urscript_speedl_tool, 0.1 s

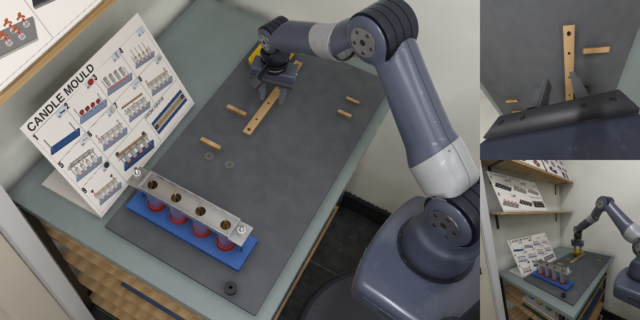R 96 1074 923, 1 100 3, -95 0 31, 40. Base. Camera 1166, 1 83 56, 100 -1 0

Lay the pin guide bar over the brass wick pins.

speedl(in_tool([-0.170, 0.032, 0.117, 0.04, 0.11, 0.56]), a=5)
rq_move(162)
set_base([0.000, 0.000, 0.00])
